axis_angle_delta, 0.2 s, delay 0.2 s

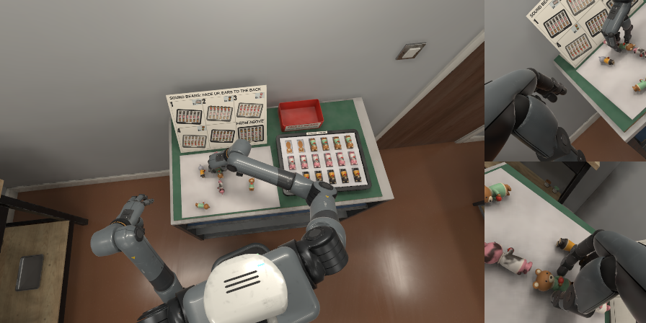R 551 -70 915, 0 0 -100, 39 92 0, 10, tips 17 28 124, 25 66 125, 6 44 75, -13 40 67. L 420 249 1111, 0 -1 -100, -89 45 0, 96, tips 17 13 122, 29 -106 123, 6 -107 125, -18 -107 121. Base. Camera 129 -19 2093, 33 -13 -93, -39 -92 -1

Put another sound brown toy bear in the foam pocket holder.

right position: 0.0 0.0 -0.1; rotation: -0.21 -0.72 -0.66 0.1; gripper: 0.0; thumb: 0.1 0.7 -0.2; index: 0.0 -0.7 -0.2; middle: 0.0 0.0 -0.2; ring: 0.0 0.0 -0.1
left position: -0.1 0.0 0.0
base: 0.0 0.0 0.0
